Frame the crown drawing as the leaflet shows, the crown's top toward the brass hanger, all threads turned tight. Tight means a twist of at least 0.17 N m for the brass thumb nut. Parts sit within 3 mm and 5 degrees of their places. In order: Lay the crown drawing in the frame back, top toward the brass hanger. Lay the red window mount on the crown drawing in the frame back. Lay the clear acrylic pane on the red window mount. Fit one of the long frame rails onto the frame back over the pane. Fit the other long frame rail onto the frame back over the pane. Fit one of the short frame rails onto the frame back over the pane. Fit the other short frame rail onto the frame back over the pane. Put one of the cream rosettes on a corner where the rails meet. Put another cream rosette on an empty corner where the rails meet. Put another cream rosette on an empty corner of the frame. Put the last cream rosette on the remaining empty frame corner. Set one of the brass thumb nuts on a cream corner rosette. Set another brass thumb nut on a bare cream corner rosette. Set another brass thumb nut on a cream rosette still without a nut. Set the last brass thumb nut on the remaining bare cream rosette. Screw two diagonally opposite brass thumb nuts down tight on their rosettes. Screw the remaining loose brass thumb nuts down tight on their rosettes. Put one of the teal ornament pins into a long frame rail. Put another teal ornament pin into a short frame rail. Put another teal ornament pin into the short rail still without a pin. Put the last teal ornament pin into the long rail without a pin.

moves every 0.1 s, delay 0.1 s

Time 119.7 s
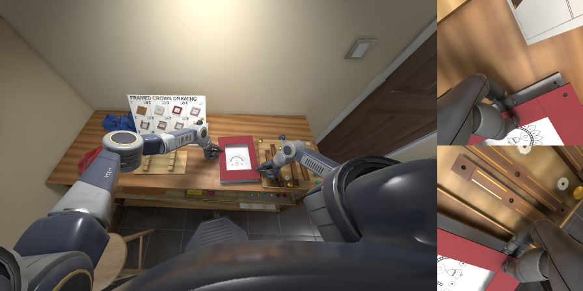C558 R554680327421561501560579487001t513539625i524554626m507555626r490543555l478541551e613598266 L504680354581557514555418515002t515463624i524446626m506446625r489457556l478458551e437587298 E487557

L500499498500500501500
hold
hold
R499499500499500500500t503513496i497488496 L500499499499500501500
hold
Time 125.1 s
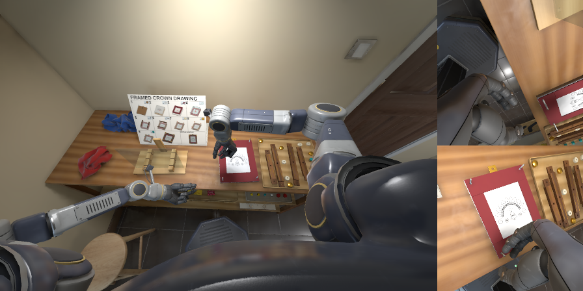C558 R499646329462586466572550547021t514529624i524565626m506565625r490540566l478539560e575580324 L472668297596513526512401507031t515476625i524430626m507430626r490460566l479461559e384591236 E487557

R451483502507484495500e441483513 L486508493504499491500
R451483502508484496500e445483507 L486508496505499489500
R452484501508483496500e447483502 L483508499505498487500
R452484500508483496500e447484497 L481509501506498486500
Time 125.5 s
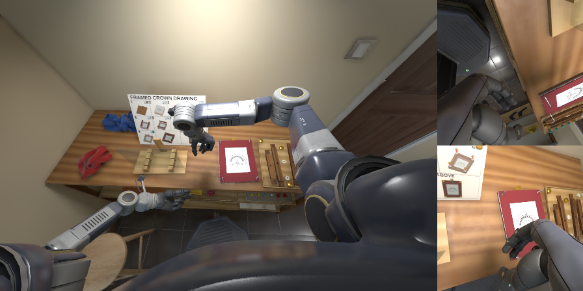C558 R477638330478592468561539569021t514529624i524565626m506565625r490540566l478539560e549572329 L466671293596496529496400501031t515476625i524430626m507430626r490460566l479461559e391602218 E487557

R451484500509484497500e447486492 L483508502505498487500
R451485501509484497500e450486488 L486506503504498489500
R452486501508484497500e454486485 L490504503503499492500
R453488500508483498500e456489482 L495502501502499495500
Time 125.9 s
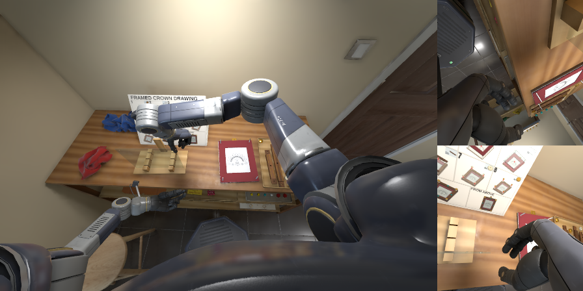C558 R456632331491597476544526586021t514529624i524565626m506565625r490540566l478539560e526565326 L458674294592475531476403493031t515476625i524430626m507430626r490460566l479461559e401611215 E487557

R453488500509483499500e461492480 L498501500
R454489500510484500500e464494478 L500500499501500500500
R456491500510484500500e465495476
R458492500509485500500
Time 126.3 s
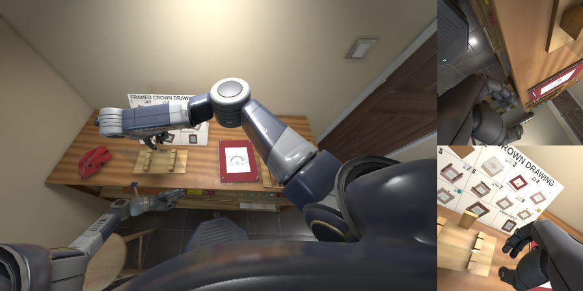C558 R435627331499599487521513597021t514529624i524565626m506565625r490540566l478539560e508561317 L456674295590470531472405490031t515476625i524430626m507430626r490460566l479461559e402613215 E487557

R466496500507487501500
R474499500506490501500
R483505500504493501500
R490510500503496500500
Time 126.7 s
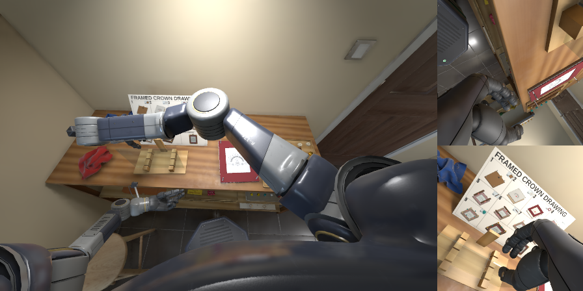C558 R420626332501600498501502600021t514529624i524565626m506565625r490540566l478539560e498561307 L456675295590470531472405490031t515476625i524430626m507430626r490460566l479461559e403613216 E487557

R496511500
R499510499
R501507499500500501500
hold
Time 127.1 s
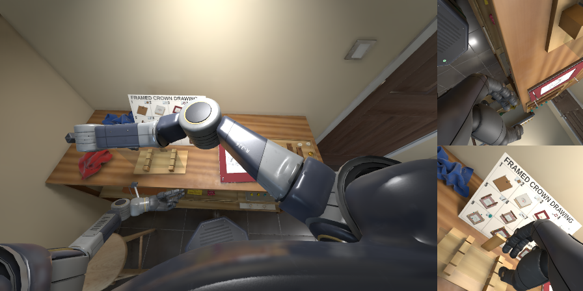C558 R416629332501600500498500600021t514529624i524565626m506565625r490540566l478539560e495564304 L456675295590470531472404490031t515476625i524430626m507430626r490460566l479461559e403613216 E487557

hold
hold
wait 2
R503499499 L502500500
R504499499 L503500501
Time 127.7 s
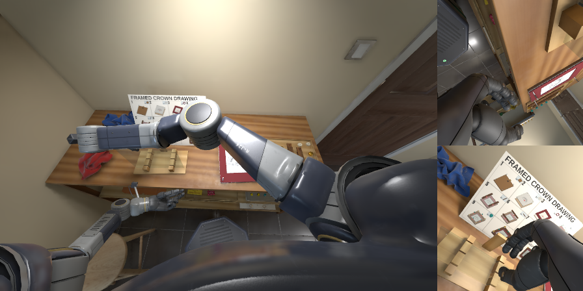C558 R416631332500600500498500600021t514529624i524565626m506565625r490540566l478539560e495565304 L456675295590471531472404490031t515476625i524430626m507430626r490460566l479461559e403613216 E487557

hold
hold
hold
R501507500
